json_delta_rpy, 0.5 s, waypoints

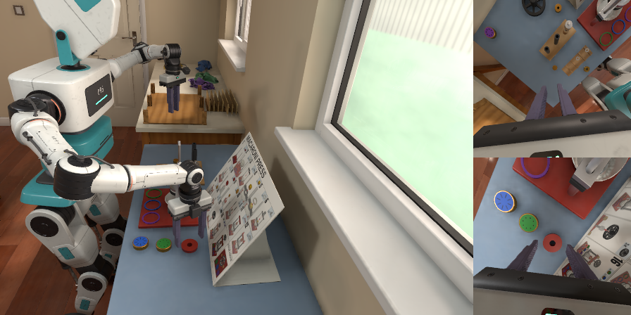R 500 -277 48, 0 0 -100, 83 56 0, 74. L 340 310 269, 1 -1 -100, -48 -88 0, 28. Base. Camera 596 -1013 786, 4 87 -49, 100 1 9

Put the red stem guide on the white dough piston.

{"right": {"position": {"x": 0.6, "y": 1.5, "z": -23.6}}, "left": {"position": {"x": 0.9, "y": 0.3, "z": -0.8}, "rotation": {"roll": 0.2, "pitch": 0.3, "yaw": -0.2}}}
